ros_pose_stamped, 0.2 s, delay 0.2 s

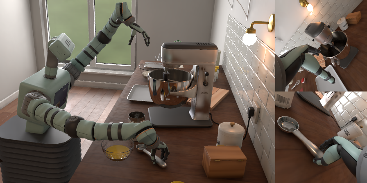R 709 -338 17, 0 0 -100, 69 73 0, 28, tips 13 18 105, 18 59 105, 4 59 105. L 532 165 405, 0 0 -100, -100 0 0, 81, tips 13 10 103, 18 -89 104, 3 -89 105. Camera 771 -1372 734, -14 92 -36, 99 16 2
right_pose: {position: {x: 0.7086, y: -0.3383, z: 0.0172}, orientation: {x: -0.370, y: -0.929, z: 0.001, w: 0.002}}
right_gripper: {position: 0.0284}
right_thumb: {thumb_x: 0.0130, thumb_y: 0.0182, thumb_z: 0.1046}
right_index: {index_x: 0.0176, index_y: 0.0591, index_z: 0.1055}
right_middle: {middle_x: 0.0035, middle_y: 0.0593, middle_z: 0.1053}
left_pose: {position: {x: 0.5322, y: 0.1650, z: 0.4054}, orientation: {x: 0.707, y: -0.707, z: -0.001, w: 0.001}}
left_gripper: {position: 0.0806}
left_thumb: {thumb_x: 0.0127, thumb_y: 0.0103, thumb_z: 0.1033}
left_index: {index_x: 0.0178, index_y: -0.0890, index_z: 0.1043}
left_middle: {middle_x: 0.0035, middle_y: -0.0895, middle_z: 0.1053}

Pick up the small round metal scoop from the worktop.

right_pose: {position: {x: 0.7087, y: -0.3382, z: 0.0172}, orientation: {x: -0.370, y: -0.929, z: 0.001, w: 0.002}}
right_gripper: {position: 0.0092}
right_thumb: {thumb_x: 0.0130, thumb_y: 0.0264, thumb_z: 0.1028}
right_index: {index_x: 0.0176, index_y: 0.0518, index_z: 0.1042}
right_middle: {middle_x: 0.0035, middle_y: 0.0543, middle_z: 0.1053}
left_pose: {position: {x: 0.5323, y: 0.1651, z: 0.4053}, orientation: {x: 0.707, y: -0.707, z: 0.000, w: 0.001}}
